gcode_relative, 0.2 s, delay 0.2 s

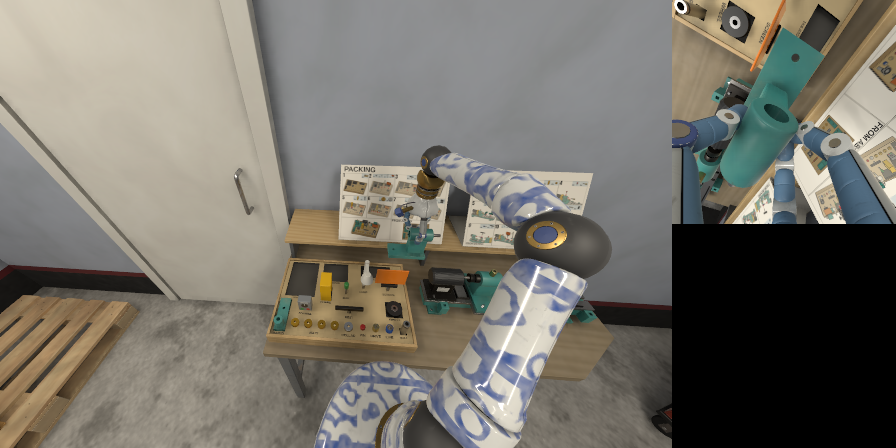R 574 -67 298, 0 -2 -100, 100 1 0, 20, tips 0 -42 146, 4 4 146, -5 4 146. Base. Head 4 42. Camera 24 157 812, 74 5 -67, 7 -100 0

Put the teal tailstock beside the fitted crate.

G91 G1 X13.6 Y26.7 Z-33.3 A0.0 B0.0 C0.0 S36.3
